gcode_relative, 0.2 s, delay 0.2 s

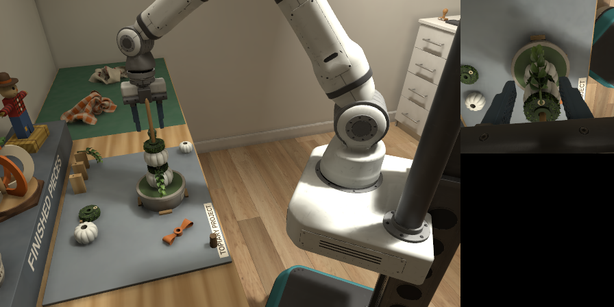R 584 102 223, -6 7 -100, -78 -63 0, 51. Base. Camera 41 760 668, 35 -76 -55, -91 -41 -2

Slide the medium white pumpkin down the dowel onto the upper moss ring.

G91 G1 X23.6 Y32.8 Z-7.1 A-3.8 B-2.7 C1.3 S65.3
